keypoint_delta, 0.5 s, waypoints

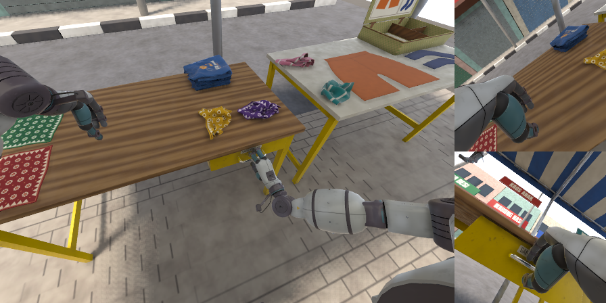R 121 693 491, -31 47 82, -17 -88 44, 32, tips 22 31 153, 30 84 155, 6 84 154. L -411 404 408, -1 100 1, 29 1 -96, 36, tips 21 -29 153, 30 -86 155, 6 -86 155. Base. Head -12 52. Camera 1410, 0 79 61, 100 0 0

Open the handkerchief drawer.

R498502504499496502501504498t500503500i500497500m500497500 L500500500t500500500i500500500m500500500 B500500500
